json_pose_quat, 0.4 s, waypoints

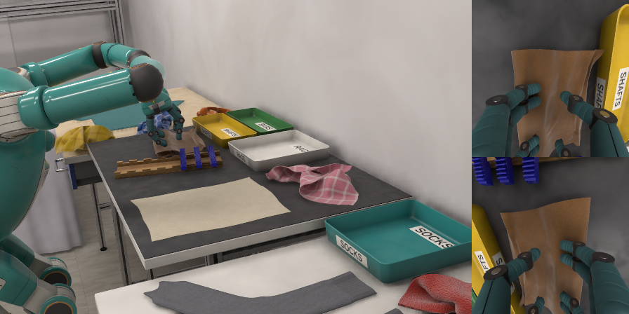R 510 -68 35, 26 -4 -97, -95 17 -26, 30, tips 0 -24 146, 12 22 146, -12 23 146. L 531 39 35, 26 -5 -96, 95 -18 27, 30, tips 0 24 145, 12 -23 146, -12 -23 147. Base. Camera 115 -1749 498, 32 90 -30, 93 -36 -8
{"right": {"position": [0.510, -0.068, 0.035], "rotation": [0.085, -0.637, 0.760, -0.099], "gripper": 0.030, "thumb": [0.000, -0.024, 0.146], "index": [0.012, 0.022, 0.146], "middle": [-0.012, 0.023, 0.146]}, "left": {"position": [0.531, 0.039, 0.035], "rotation": [0.104, 0.762, 0.633, 0.086], "gripper": 0.030, "thumb": [0.000, 0.024, 0.145], "index": [0.012, -0.023, 0.146], "middle": [-0.012, -0.023, 0.147]}, "base": [0.000, 0.000, 0.000]}

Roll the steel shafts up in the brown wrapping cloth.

{"right": {"position": [0.500, -0.067, 0.034], "rotation": [0.084, -0.637, 0.760, -0.099], "gripper": 0.032, "index": [0.012, 0.026, 0.147], "middle": [-0.012, 0.026, 0.147]}, "left": {"position": [0.521, 0.042, 0.033], "rotation": [0.103, 0.762, 0.633, 0.086], "gripper": 0.033, "index": [0.012, -0.025, 0.147], "middle": [-0.012, -0.026, 0.147]}, "base": [0.000, -0.001, 0.000]}
